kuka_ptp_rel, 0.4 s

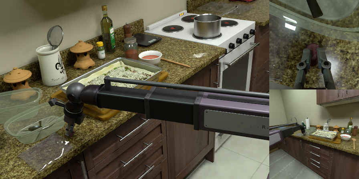R joints -20 133 150 0 -69 -1, 831 288 924, 33 13 -93, 35 -94 0, 11. Torso joints 606. Camera -44 785 1608, 62 -62 -48, -74 -67 -9

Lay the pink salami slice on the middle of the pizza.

PTP_REL {A1 -0.03, A2 -0.2, A3 -0.2, A4 -0.07, A5 0.05, A6 0.04}
GRIP(5.4)
